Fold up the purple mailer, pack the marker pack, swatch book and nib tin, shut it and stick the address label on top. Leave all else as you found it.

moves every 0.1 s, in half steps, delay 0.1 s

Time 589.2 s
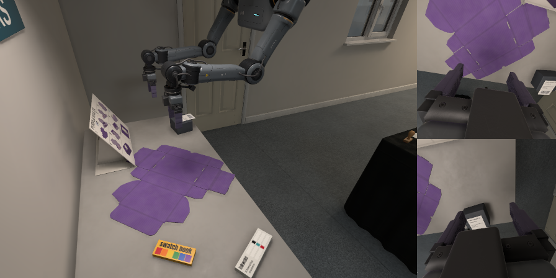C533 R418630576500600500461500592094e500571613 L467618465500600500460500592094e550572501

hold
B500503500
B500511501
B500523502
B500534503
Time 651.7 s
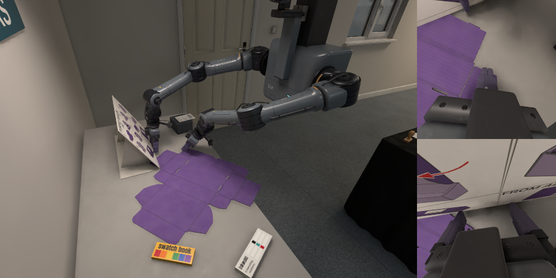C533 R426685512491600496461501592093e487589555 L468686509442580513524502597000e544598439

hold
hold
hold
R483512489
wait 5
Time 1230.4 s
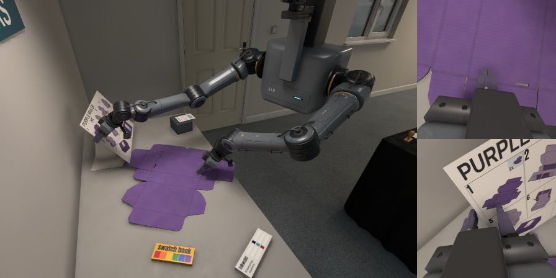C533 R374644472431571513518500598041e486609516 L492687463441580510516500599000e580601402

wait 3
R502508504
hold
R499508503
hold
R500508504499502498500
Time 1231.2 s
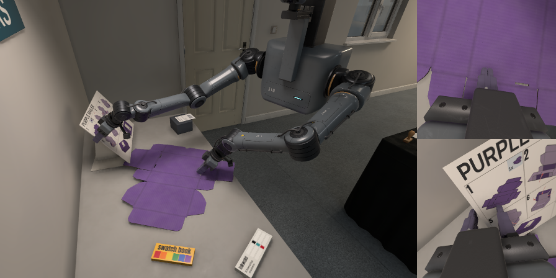C533 R374644472431571513518500598041e486609516 L492687463441580510516500599000e580601402

R500508504
R499508503
R499508503
hold
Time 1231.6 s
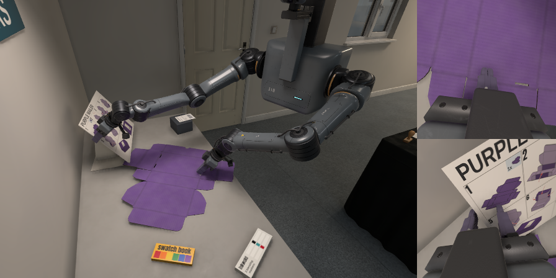C533 R373643472432572514519500598041e486608515 L492687463441580510516500599000e580601402

R499510503
hold
R500508504
R500508504 L520524499
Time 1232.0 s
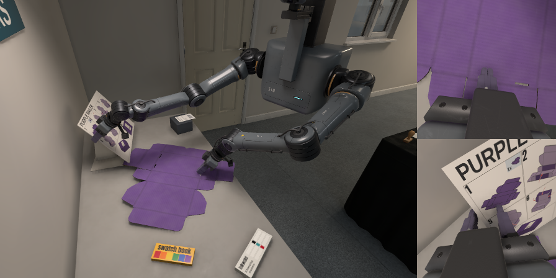C533 R372643471431572514519500598042e486607514 L492687462441580510516500599000e580601402

R500508504500502500500
R500510504
R500510504499500498500
R498508505
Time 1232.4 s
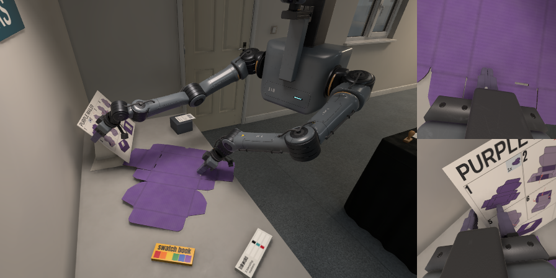C533 R372643472431571515520500598042e485606514 L492687462441580510516500599000e580601402

hold
R500510504
R497510504
R497510504499500498500
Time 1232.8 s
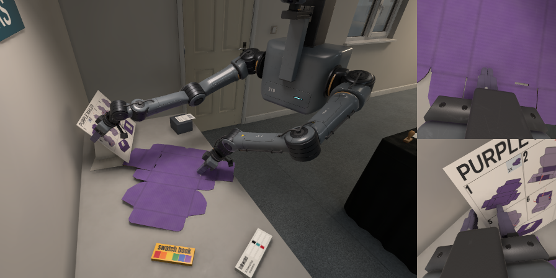C533 R371643472432571514521500598042e485605513 L492687462441581509516500599000e580601402

hold
R500510504499500498500
hold
R500510504
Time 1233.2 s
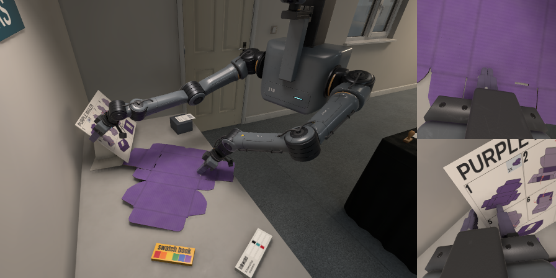C533 R370643472432571515521500598042e485603512 L492687462442581509516500599000e580601402

R498510505499500498500
R497508504
hold
R502510504
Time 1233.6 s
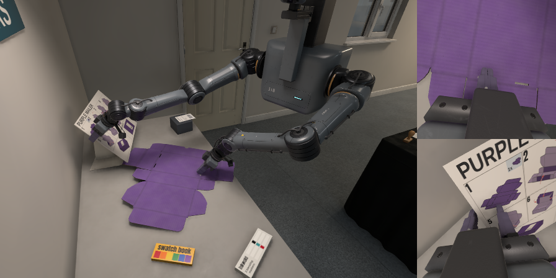C533 R370643472432572515522500598042e484601511 L492687462442581509516500599000e580601402

R500510504499500498500
hold
R502510504499500498500
R498508505
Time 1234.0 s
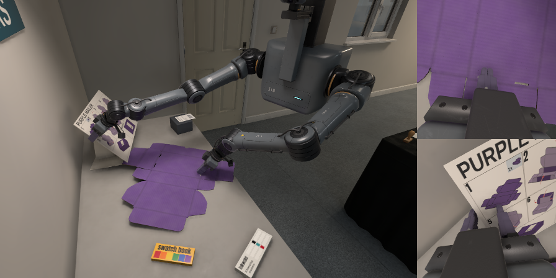C533 R369643472432572516522499598041e484600510 L492687462442581509516500599000e580601402

hold
R497508504497500499500
hold
R500510504500500500500 L516524501
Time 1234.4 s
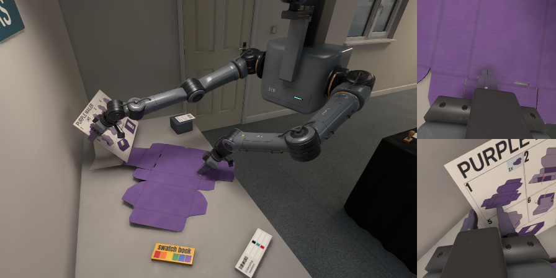C533 R369642472432572516523500597042e484598509 L492687462441580509516500599000e580601402

R500510504
R497508504499500498500
hold
hold
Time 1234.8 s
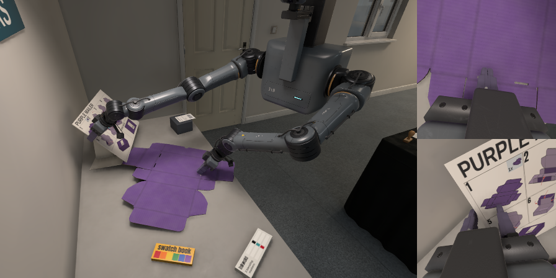C533 R368642472432571517524499597042e484595507 L492687462442581509516500599000e580601402

hold
R502508504
hold
hold
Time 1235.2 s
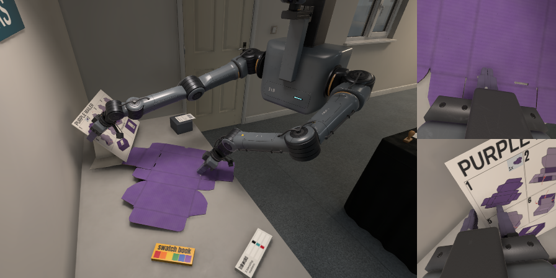C533 R368642472432571517524499597041e484595507 L492687462442581509516500599000e580601402

hold
hold
hold
hold
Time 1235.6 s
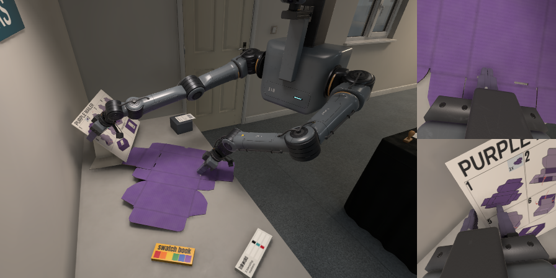C533 R368642472432572517524499597042e484594507 L492687462441581509516500599000e580601402

hold
hold
hold
hold
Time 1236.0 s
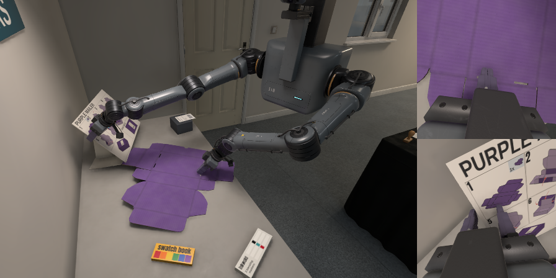C533 R368642472432571517524499597041e484594507 L492687462442581509516500599000e580601402

hold
hold
hold
hold
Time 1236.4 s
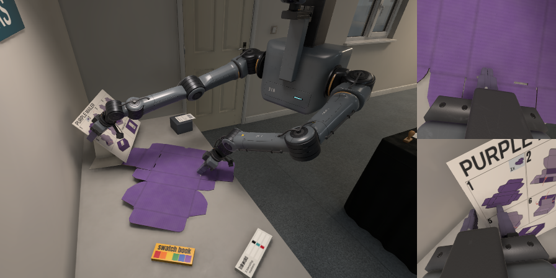C533 R368642472432571517524499597041e484594507 L492687462442581509516500599000e580601402

hold
hold
hold
R504508503
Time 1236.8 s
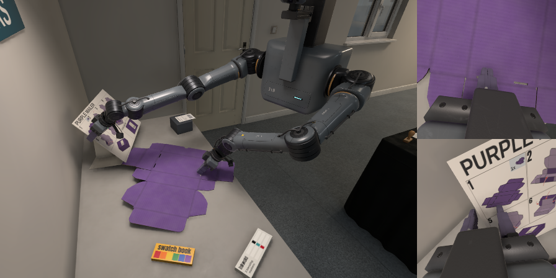C533 R368642472432572517524499597041e484594507 L492687462442581509516500599000e580601402

hold
hold
hold
hold
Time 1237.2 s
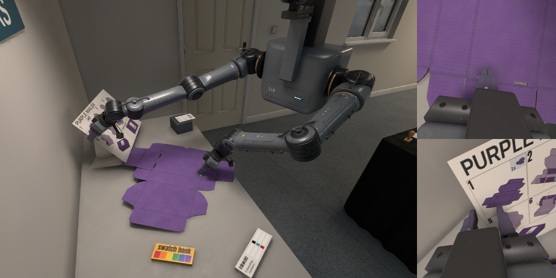C533 R368642472432571517524499597041e484595507 L492687462441580509516500599000e580601402

hold
hold
hold
hold
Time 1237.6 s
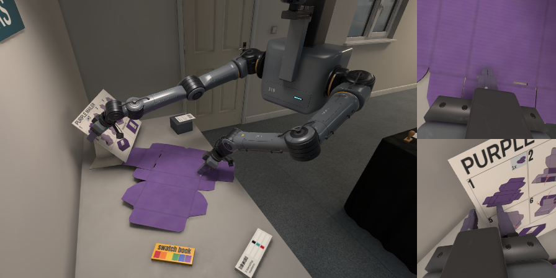C533 R368643472432571517524499597042e484595507 L492687462442581509516500599000e580601402

hold
hold
hold
hold
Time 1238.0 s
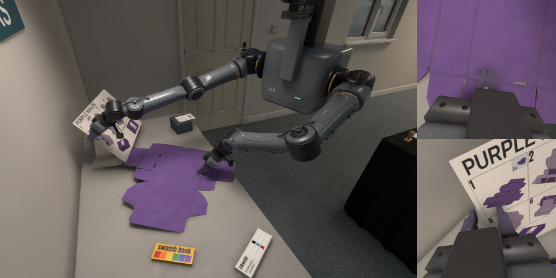C533 R368643472432571517524499597042e484595507 L492687462442581509516500599000e580601402

hold
hold
hold
hold
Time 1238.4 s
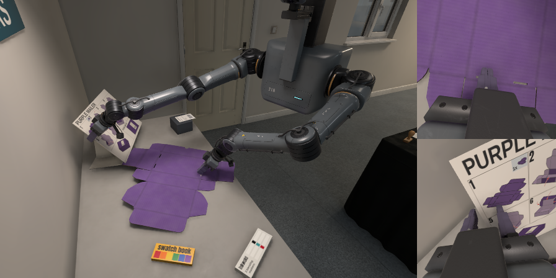C533 R368642472432572517524499597041e484595507 L492687462441580509516500599000e580601402

hold
hold
hold
hold
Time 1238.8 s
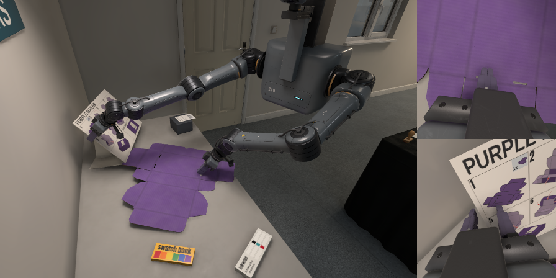C533 R368643472432572517524499597041e484595507 L492687462441580509516500599000e580601402

hold
hold
hold
hold
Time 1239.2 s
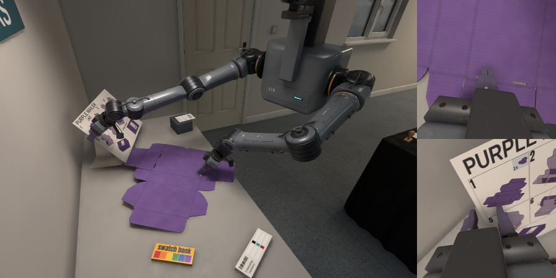C533 R368643472432571517524499597041e484595507 L492687462441580509516500599000e580601402

hold
hold
hold
R500506504
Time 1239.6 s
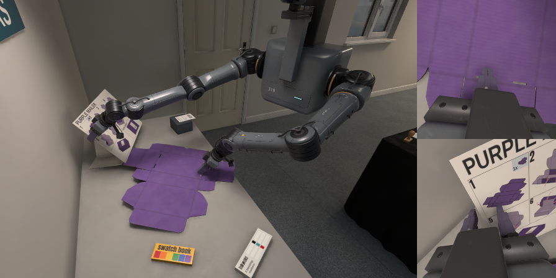C533 R368643472432572517524499597041e484595507 L492687462442581509516500599000e580601402

R498508505498500501500
R498508505
R498508505500498500500
R500508504501498502500
